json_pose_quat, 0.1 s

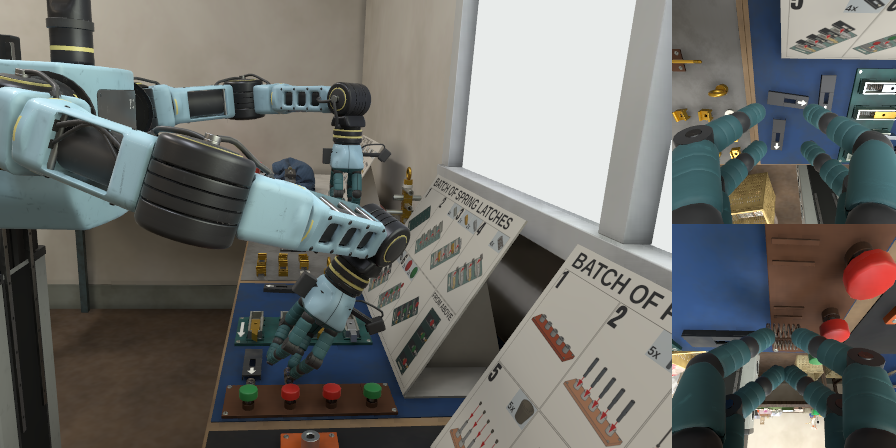R 384 -199 52, -55 -3 -83, 5 -100 0, 13, tips 19 -15 130, 19 14 130, -19 6 130, -19 -6 130. L 507 196 190, 0 0 -100, 0 -100 0, 30, tips 18 23 131, 19 -23 131, -19 -23 131, -19 23 131. Base. Camera 371 -888 419, 11 97 -24, 99 -10 4
{"right": {"position": [0.384, -0.199, 0.052], "rotation": [0.007, 0.957, 0.024, -0.290], "gripper": 0.013, "thumb": [0.019, -0.015, 0.130], "index": [0.019, 0.014, 0.130], "middle": [-0.019, 0.006, 0.130], "ring": [-0.019, -0.006, 0.130]}, "left": {"position": [0.507, 0.196, 0.190], "rotation": [0.002, 1.000, 0.001, 0.001], "gripper": 0.030, "thumb": [0.018, 0.023, 0.131], "index": [0.019, -0.023, 0.131], "middle": [-0.019, -0.023, 0.131], "ring": [-0.019, 0.023, 0.131]}, "base": [0.000, 0.000, 0.000]}

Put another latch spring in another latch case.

{"right": {"position": [0.383, -0.170, 0.074], "rotation": [-0.008, 0.967, 0.020, -0.255], "gripper": 0.000, "thumb": [0.019, -0.013, 0.129], "index": [0.019, 0.010, 0.128], "middle": [-0.019, 0.001, 0.128], "ring": [-0.019, -0.001, 0.128]}, "left": {"middle": [-0.019, -0.024, 0.131], "ring": [-0.019, 0.023, 0.132]}}
